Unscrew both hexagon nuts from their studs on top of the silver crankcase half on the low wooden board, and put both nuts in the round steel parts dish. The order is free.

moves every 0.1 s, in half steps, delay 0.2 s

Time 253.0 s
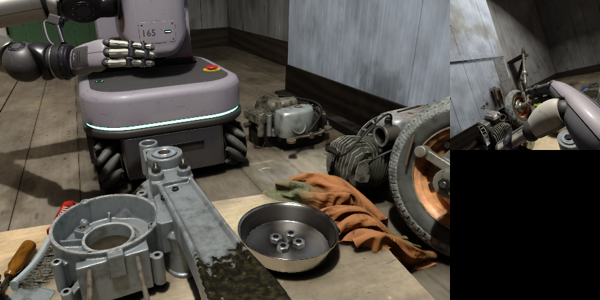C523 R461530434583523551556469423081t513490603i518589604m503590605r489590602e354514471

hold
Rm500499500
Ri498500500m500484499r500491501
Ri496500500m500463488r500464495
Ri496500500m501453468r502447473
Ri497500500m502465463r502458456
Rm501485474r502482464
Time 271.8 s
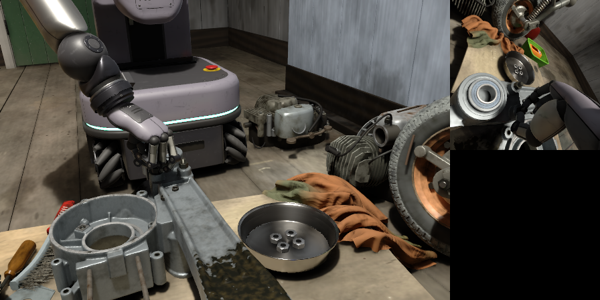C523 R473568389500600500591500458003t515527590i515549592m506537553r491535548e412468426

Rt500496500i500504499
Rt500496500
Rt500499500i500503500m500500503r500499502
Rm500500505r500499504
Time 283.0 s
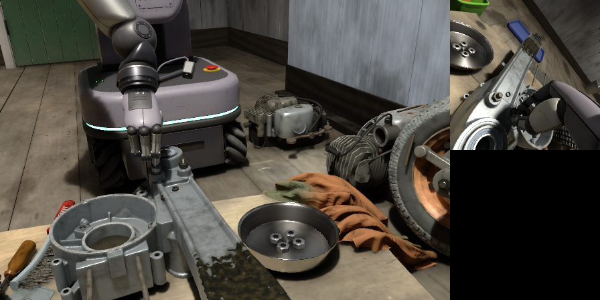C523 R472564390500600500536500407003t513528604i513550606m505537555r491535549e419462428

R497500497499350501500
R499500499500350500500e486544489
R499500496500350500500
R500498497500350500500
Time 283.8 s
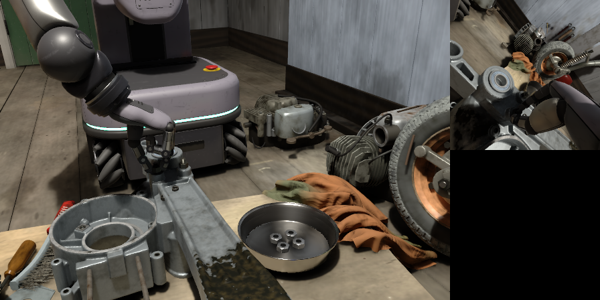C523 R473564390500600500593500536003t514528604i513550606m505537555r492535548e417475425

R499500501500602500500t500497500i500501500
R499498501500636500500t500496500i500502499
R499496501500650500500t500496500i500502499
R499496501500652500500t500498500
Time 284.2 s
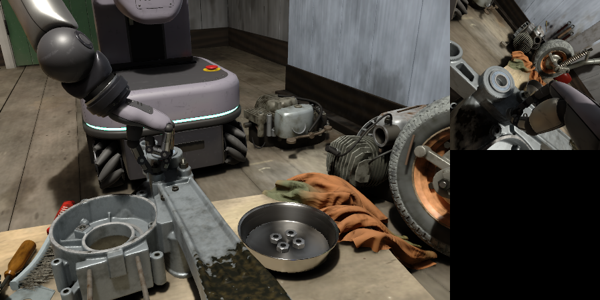C523 R473565390500600500600500502006t514526604i513552606m505537555r492535548e413470426

R499496501499652499500i499502500e520462509
R499498501499652499500m500500504r500499503
R497498500499652501500i500501500r500499505e557492501
R496500501500652503500t499500500m500500503
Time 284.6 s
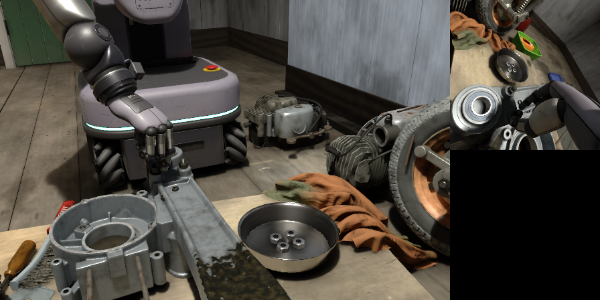C523 R473564390501600500568499427009t513524604i513554605m506537556r492534549e414463428

R497500503500652503500m500500502r500500504
R497500503499652501500m500500502
R500498503499650501500
R501498501499650501500m500500502
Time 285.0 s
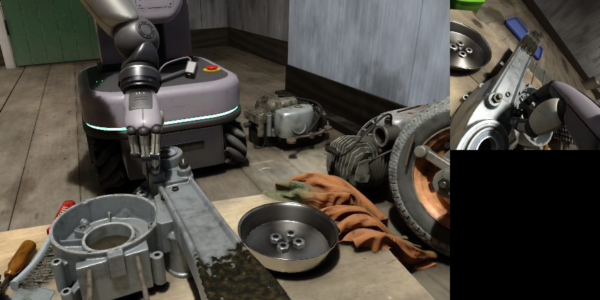C523 R472565390501600500492500400009t513524604i513555605m506536559r492534555e427464427

R503498503501650501500
R501500504501652501500m500500502
R500500506503626500500
R500500506501582501500
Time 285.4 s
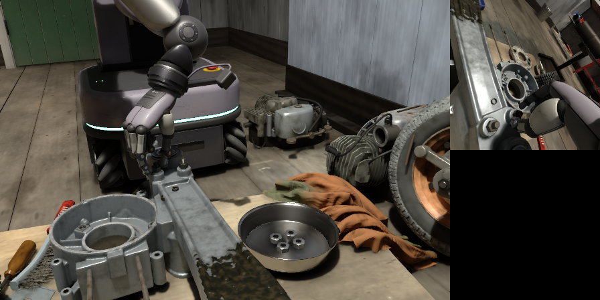C523 R473564390500600499421500439009t513524604i513555605m506536561r492534555e438472428

R500498503500538500500
hold
hold
hold
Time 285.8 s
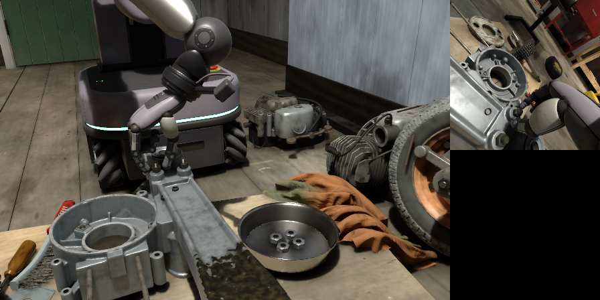C523 R473565390500600500404500471009t513524604i513555605m506536562r492534555e442478428

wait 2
R500498500500510500500t500505500i500495500
R500498500500518500500
Ri500495500
R500500503500498500500i500498499
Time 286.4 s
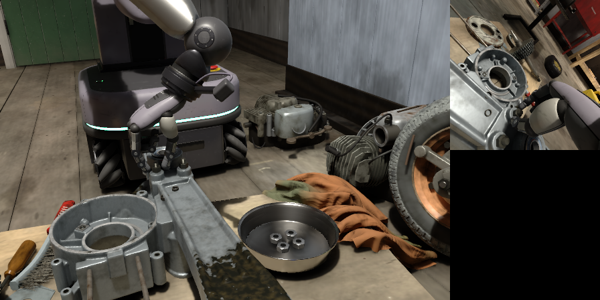C523 R473564390500600500403500475005t513527604i513552605m506536562r492534555e442478428

R499500504500452500500t501505498i501494498m500500499r500500499
R497500503500406500500t501506498i501493498m500500497r500500497
R497498503500372500500t500506498i501493498
R499498501500356500500m500500497
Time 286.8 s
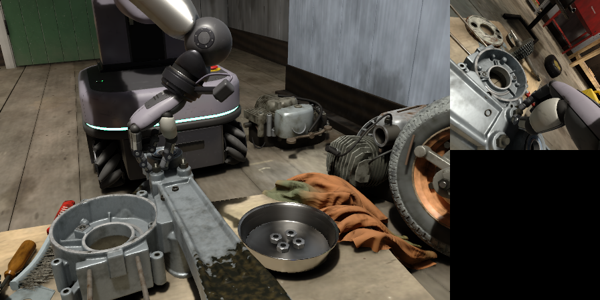C523 R472565390500600500409500459003t513528604i513550605m506537561r492534554e441475428

R499498501500352500500m500500497r500500498
R499498501500350500500r500500498
R499498501499350501500m500500497r500500498e415460499
R499498501499350501500
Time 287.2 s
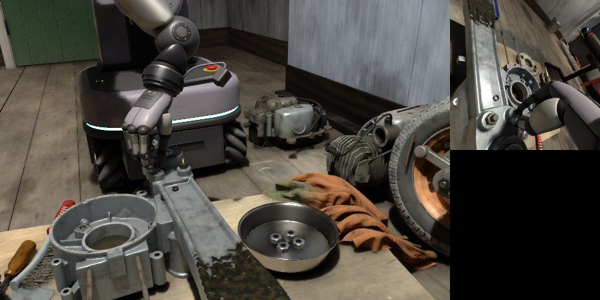C523 R472565390501600500466500406003t513527604i513549605m506537557r492534551e431465428

R499498501499350501500t499508498i501495499m500500498r500501498
R499498499501350501500
R499498499500350500500
R499500496499350501500
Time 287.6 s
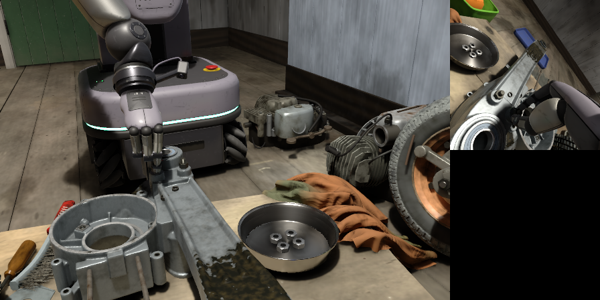C523 R473564390500600500546499411003t513528604i513550605m506537555r492535549e418462428

R499500496499350501500
R499500496499350501500e496550487
R500500497499350501500
R500498497500356500500
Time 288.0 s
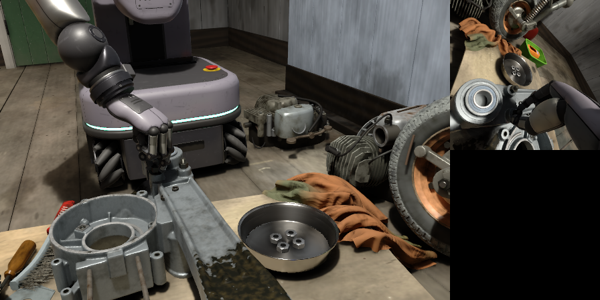C523 R473565390500600500596500474003t513528604i513550605m506537555r492535548e412467427

R501498499500386500500
R500498500t500505499i501495499m500501499r500501500
R500500500500506500500t500501500i500498500m500500499r500501500
R500500500500574500500t500499500i500500499m500499500r500499500
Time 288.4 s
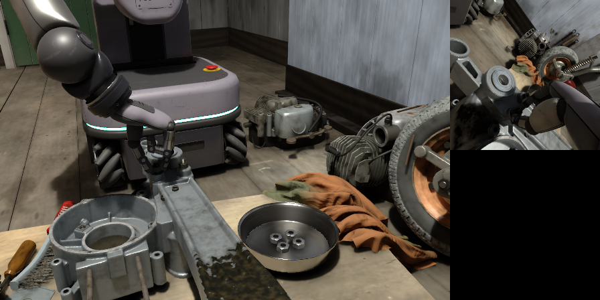C523 R473564390500600500592500540003t513529604i513551606m506537555r492535548e418475425

R499500501500622500500t500497500i500501500m500499501r500499500
R499498501500644497500t500496500i500503500
R499496501500650497500i500502500
R499496501499652499500
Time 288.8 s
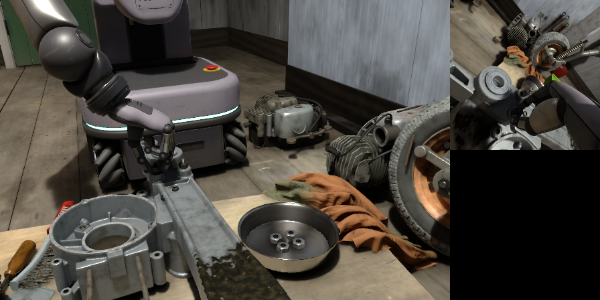C523 R473565390500600500600500502006t513526604i513552606m506536555r492535548e414471425

R499498501500652500500i500501500m500500501r500500501e538464507
R496498501499652501500m500501503r500499504
R496498501500652503500t499500500i499501500m500500504r500499505e572492502
R496498501500652503500m500500502r500500505
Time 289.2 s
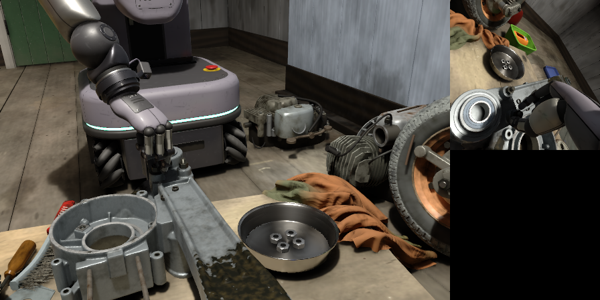C523 R473564390501600500560499420009t513524604i513554606m506536556r492534550e416462428

R497500503500650503500m499500502
R500500503499650501500m499500502r500500502
R500500503499650501500
R501498501500652500500m500500502
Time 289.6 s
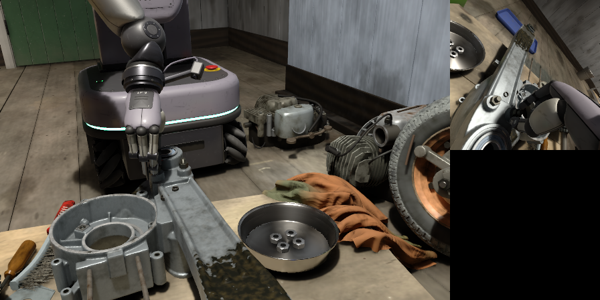C523 R472564390501600500482500402009t512524604i513555606m505536559r492534555e429464428

R500498503500652500500m500500502
R501498504503644500500
R500500506501604501500
R500500506501560501500
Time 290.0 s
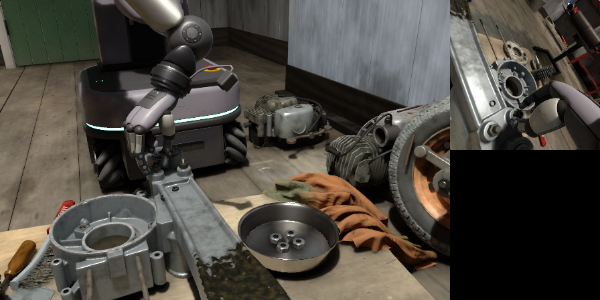C523 R473564390501600499415500447009t512524604i513555606m505536562r492534555e440473428

hold
R500498500500506500500
hold
hold
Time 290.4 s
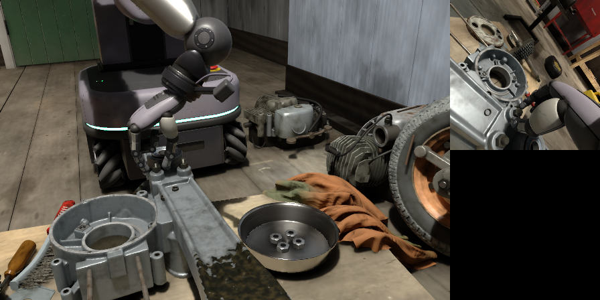C523 R472565390500600500404500471009t512524604i513555606m505536562r492534555e443477428

R500498500500502500500t500505500i501494500
R500498500500504500500
Rt500505500
R500498503500492500500t500503499i500495498
R500498503500452500500t501507498i501491497m500500498r500500498
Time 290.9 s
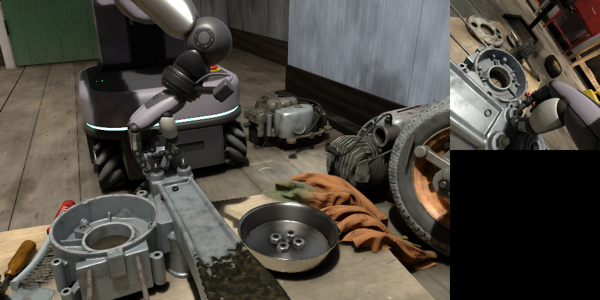C523 R473565390500600500404500472004t512527605i513551606m505536562r492534555e443478428

R497498503500408500500m500500497
R497498503500374500500r500500497
R499498501500358500500t500507498m500500497
R499498501500354500500r500500498
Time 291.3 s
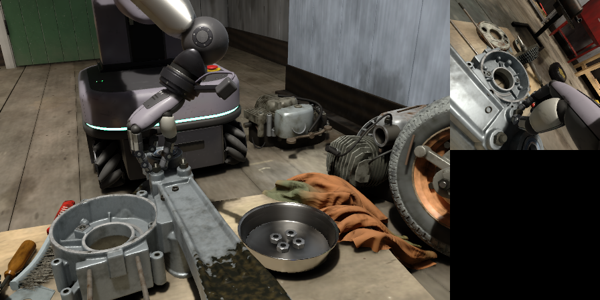C523 R472565390500600500415500447003t513528605i513549605m505536560r492534554e439472428

R499498501500352500500m500500497r500500498
R499498501500352500500
R499498501499352501500t499508498m500500498r500501498e414476498
R499498501499352501500
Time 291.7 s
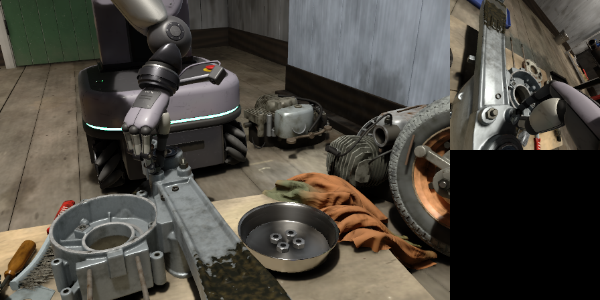C523 R472565390500600500479500402003t513527605i513549605m505537557r492534551e428463428

R500498500499352501500
R499498499500352500500m500501499r500501499
R497498497500354500500
R497498497500354500500
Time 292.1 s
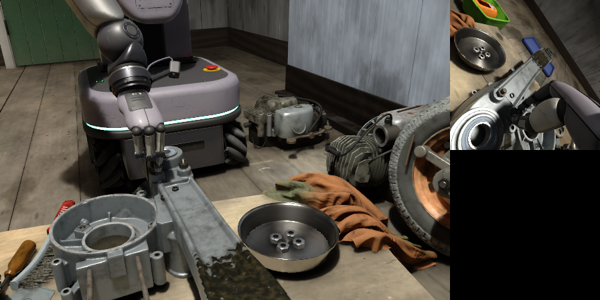C523 R473564390500600500557500418003t513528605i513550606m505537555r492535549e416462428

R499498496499352501500e490554487
R500498497499352501500
R500498497499358501500
R500498500500388500500
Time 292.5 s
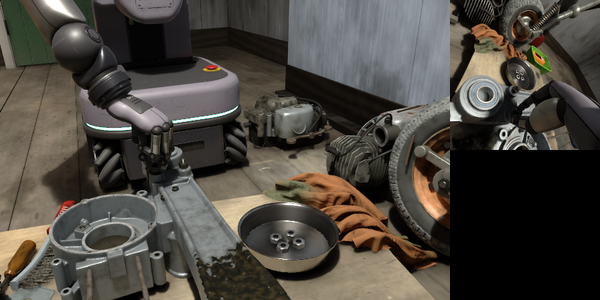C523 R473564390500600500599500485003t513528605i513549606m505538555r492535549e412469426

Rt499505498i501494498
R500498500500508500500t499501499i500498499
R500498500500574500500t500498500i500499500
R499498501500622500500t500497501i500501500
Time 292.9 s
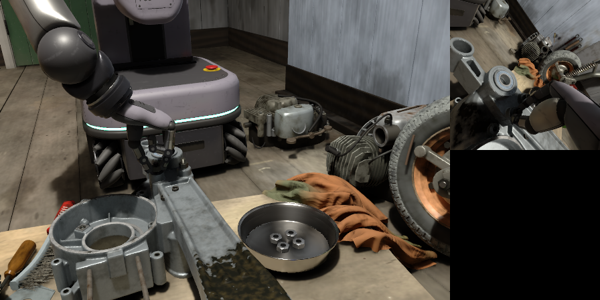C523 R473564390500600500591500541003t513529604i513551606m505538555r492535549e417476425

R499498501500644497500t500496501i500502500
R500498503500650497500t501496500i500503499
R499498501499652499500e521446513
R499498501500652500500t500499500m500500501r500499501
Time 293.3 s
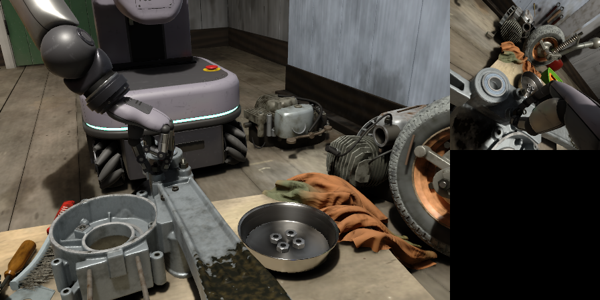C523 R473565390500600500598500481008t513525605i513553606m505538555r492535549e411467427

R496498501499652501500t499500500m500499504r500499504e565472506
R494498500500652503500t499501500m500500504r500499505
R496498501500652503500m500501503r500499505
R499498501499650501500m500501503e590516504
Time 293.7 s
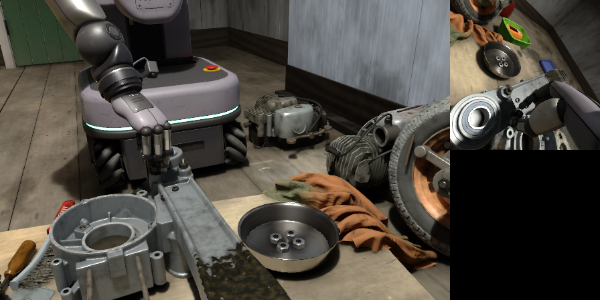C523 R473564390501600500552500414010t513523605i513555605m505537557r492534551e420461428

R500500503499650501500m500500502
R503500503500650500500
R503500503501652501500m500500501
R501498504501652501500m500500501
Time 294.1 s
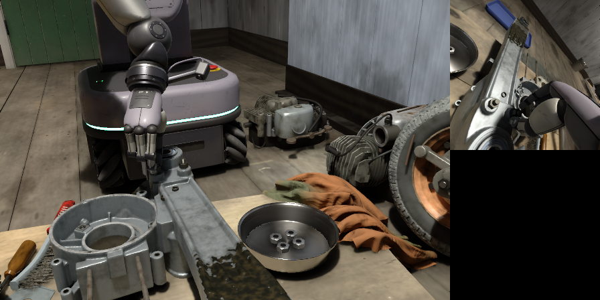C523 R472564390501600499472500404010t513524605i513555605m505537560r492534555e433464428

R500500506501644501500m500500501
R500500506501604501500
Rm500500501
R500498503500522500500
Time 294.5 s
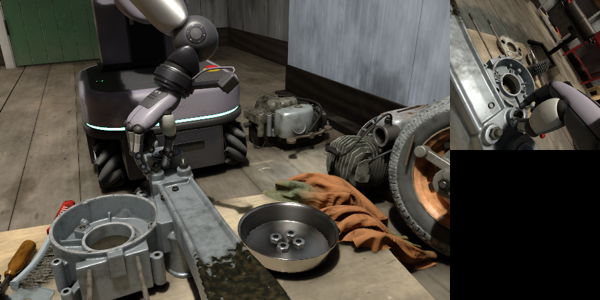C523 R473564390500600499411500455010t513524605i513555605m505537561r492534555e442475429

Rm500499501
hold
hold
R500498500500506500500t500506500i500496500
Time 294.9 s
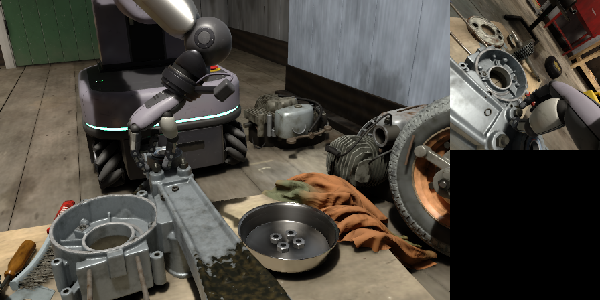C523 R473564390500600500404500471009t513524605i513555605m505536562r492534555e443477429

R500498500500512500500
R500498500500510500500i500496500
R499500501500494500500t500502499i500499500
R499498501500452500500t500506498i500496499m500500499r500500499
R499498501500408500500t501508497i501494498m500500497r500500497
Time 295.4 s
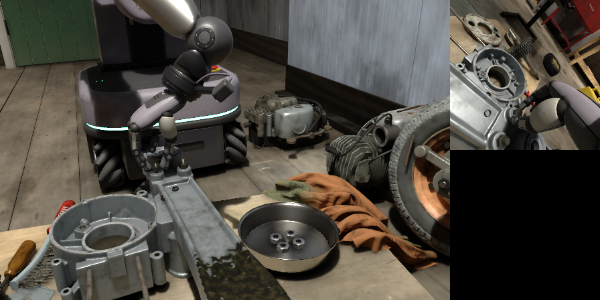C523 R473564390500600500403500475004t513528605i513552605m505536562r492534555e443477429

R497498503500374500500i501494498
R497498503500358500500t500508498m500500497
R499498501500352500500m500500497r500500498
R497498500500350500500r500500498
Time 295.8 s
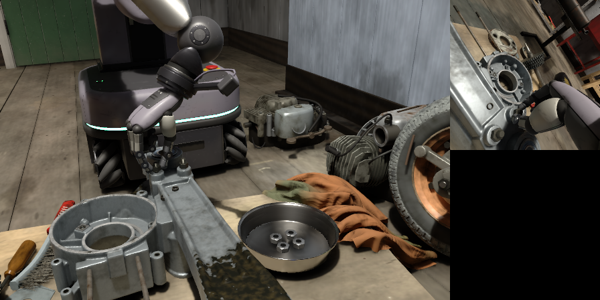C523 R472565390500600500425500434003t513528604i513550605m506536560r492534552e438469428

R497498500500350500500m500500497r500500498
R497498500499350501500
R499498499499350501500e410490496
R499498499499350501500m500501498r500501499
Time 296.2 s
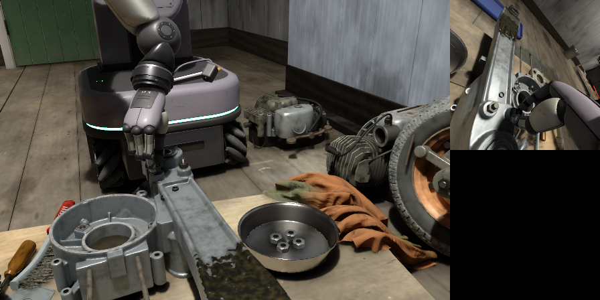C523 R472564390501600500497500400003t513528605i513550605m506537556r492534550e426461428

R499498499500350500500
R499498499499350501500
R499498496499350501500
R499498496499350501500r500501499e483558486
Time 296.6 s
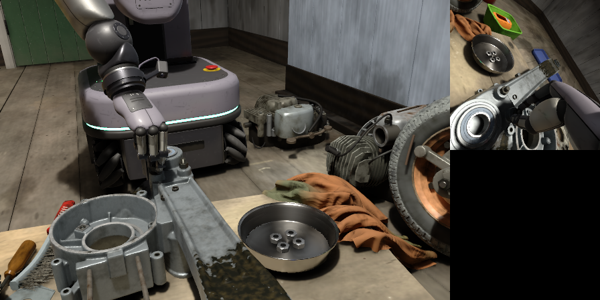C523 R473564390501600500571500430003t513528605i513550605m506538554r492534549e414463428

R499498496499350501500
R500498497500356500500
R500498497500386500500
R500498500t499506498i501496499
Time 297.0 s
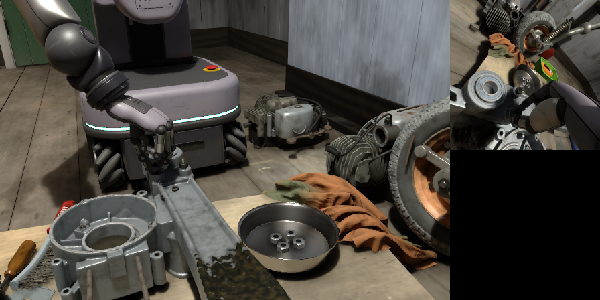C523 R473564390500600500600500505003t514528605i513550605m506538554r492535548e413472425

R500498500500506500500t499502500i500498500
R499498501500574500500t500498500i500500499
R499498501500622500500t500497500i500501500
R499498501500644497500t500497500i500502500
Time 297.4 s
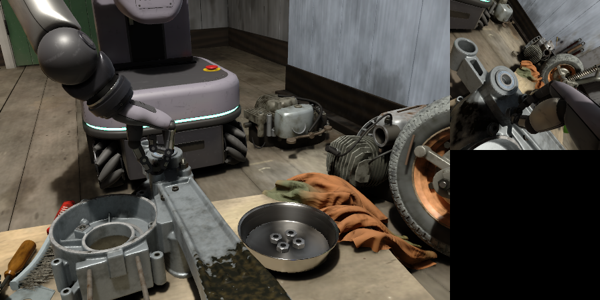C523 R473564390500600500594500535004t514528605i513551605m506538554r492535548e415474425

R499496501500650497500i500502500
R499496501499652499500e525442514
R499498501500652500500i500499500
R496500501499652501500
